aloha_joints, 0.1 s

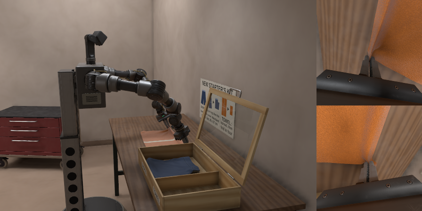R joints 86 27 -126 79 -36 -16 -159, 658 -269 40, 42 2 -91, 78 52 37, 3. L joints 85 18 -124 82 -44 -22 65, 637 180 42, 42 1 -91, -91 -2 -42, 5. Torso joints 802. Base. Camera 77 -2017 717, 21 95 -22, 98 -21 -1
[1.491, 0.308, -2.157, 1.424, -0.774, -0.384, 1.126, 0.05, 1.501, 0.478, -2.200, 1.377, -0.636, -0.279, -2.778, 0.03, 0.802, 0.000, 0.000, 0.000]

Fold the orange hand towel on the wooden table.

[1.501, 0.315, -2.155, 1.447, -0.783, -0.401, 1.137, 0.00, 1.513, 0.487, -2.201, 1.405, -0.645, -0.298, -2.770, 0.00, 0.802, 0.000, 0.000, 0.000]
